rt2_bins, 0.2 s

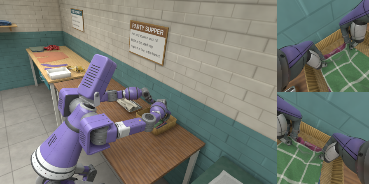R 732 -65 59, -10 12 -99, 99 -6 -11, 0, tips 15 35 124, 17 51 125, 4 50 125, -12 47 121. L 732 54 59, -13 -16 -98, -98 13 11, 0, tips 16 -36 125, 21 -50 125, 5 -50 125, -13 -47 122. Base. Camera -220 -844 937, 57 68 -46, 79 -61 7

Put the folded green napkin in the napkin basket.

0 131 128 125 128 130 129 255 128 128 128 128 128 128 128 128 128 128 128 128 131 128 125 128 129 128 255 128 128 128 128 128 128 128 128 128 128 128 128 128 128 128
